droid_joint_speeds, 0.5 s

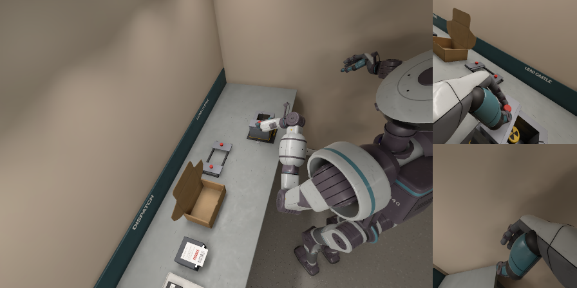R joints 82 92 -83 132 21 -51 147, 612 -427 366, 71 45 -54, 53 -85 1, 43, tips 22 26 153, 34 90 154, 9 89 155. L joints 24 4 -34 108 -45 -98 128, 680 95 132, 79 -1 -61, 2 -100 4, 5, tips 23 -41 153, 25 -76 155, 9 -56 79. Torso joints 565. Base. Camera -195 592 1204, 62 -13 -77, -39 -90 -17

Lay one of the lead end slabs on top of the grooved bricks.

[0.00, 0.00, 0.00, 0.00, 0.00, 0.00, 0.00, 0.64, 0.000, 0.000, 0.000, 0.000, 0.000, 0.000, 0.000, 0.000, 0.000, -0.03, 0.00, -0.01, 0.02, -0.02, 0.00, 0.01, 1.00, 0.000, 0.000, 0.000, 0.000, 0.000, 0.000, 0.000, 0.000, 0.000, -0.001, 0.000, 0.000, 0.000]
